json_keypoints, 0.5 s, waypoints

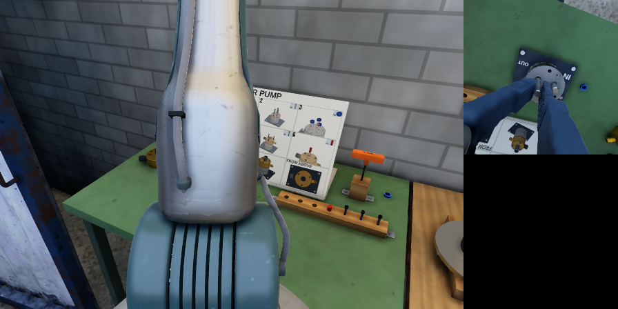R 446 175 129, 0 1 -100, 4 100 1, 10. Base. Camera -131 -104 601, 77 37 -52, 43 -90 -2
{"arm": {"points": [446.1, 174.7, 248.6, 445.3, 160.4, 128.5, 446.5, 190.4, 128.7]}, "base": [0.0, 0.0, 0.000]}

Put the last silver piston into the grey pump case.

{"arm": {"points": [445.8, 170.4, 223.6, 445.7, 163.1, 103.4, 446.5, 183.4, 103.9]}, "base": [0.2, -0.2, 0.000]}
